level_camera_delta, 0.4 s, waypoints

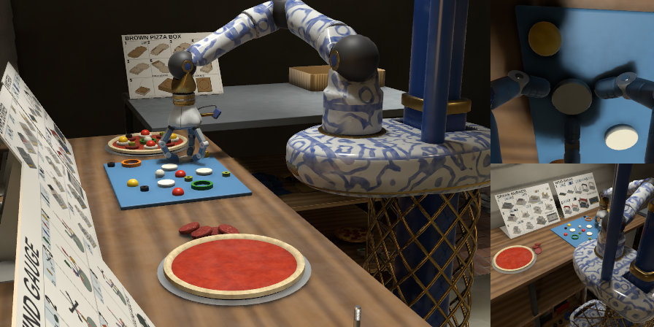R -162 442 1612, 1 100 1, -16 1 -99, 50, tips 0 -33 134, 28 17 133, -28 16 134. Base. Camera 459, 0 27 96, 100 1 0

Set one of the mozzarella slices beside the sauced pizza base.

R500503500500500500488t500509498i493495499m507496499
